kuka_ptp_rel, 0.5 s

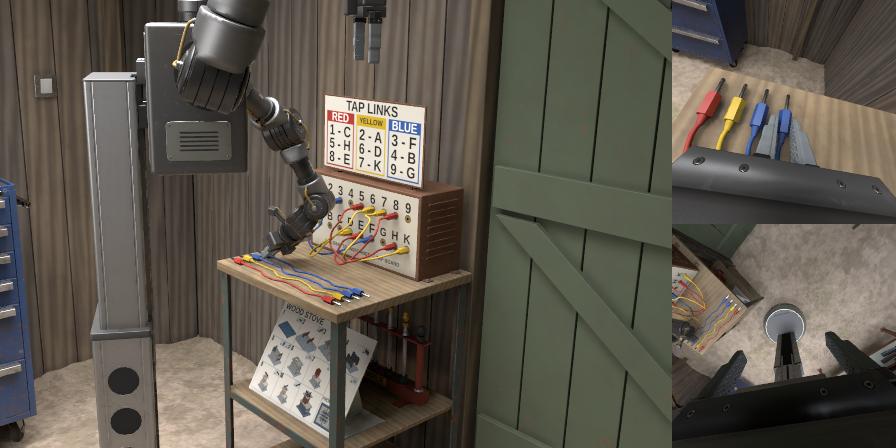R joints 161 9 -124 113 -40 57 -161, 379 -77 1444, 0 0 -100, 0 -100 0, 110. L joints 53 42 -127 57 -67 -22 66, 272 654 818, -38 66 -65, 87 50 0, 17. Torso joints 930. Base. Camera 1 -1576 1510, 20 94 -26, 98 -21 2

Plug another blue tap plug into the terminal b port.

R: PTP_REL {A1 0.06, A2 0.03, A3 0.07, A4 0.06, A5 0.00, A6 0.02, A7 0.08}
L: PTP_REL {A1 15.68, A2 19.54, A3 -0.37, A4 33.01, A5 -0.57, A6 -13.48, A7 -9.10}
L: GRIP(0.1)
